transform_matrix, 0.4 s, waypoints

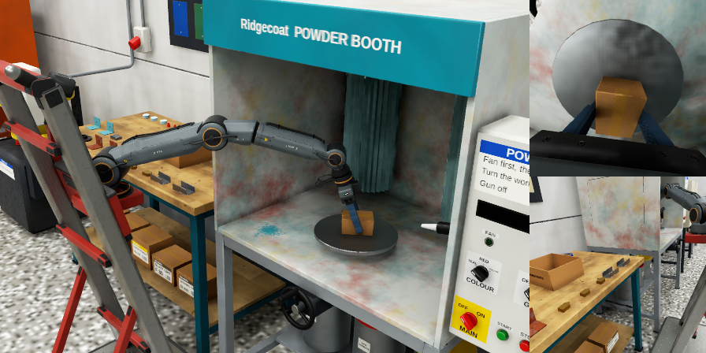R 611 -701 973, 22 -27 -94, 77 64 0, 80. Camera -923 -1823 1923, 64 67 -38, 72 -69 0
matrix: -0.603 0.766 0.221 0.611 0.718 0.642 -0.268 -0.701 -0.347 -0.003 -0.938 0.973; gripper: 0.080

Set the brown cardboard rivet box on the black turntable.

matrix: -0.603 0.766 0.221 0.611 0.718 0.642 -0.268 -0.702 -0.348 -0.003 -0.938 0.971; gripper: 0.070
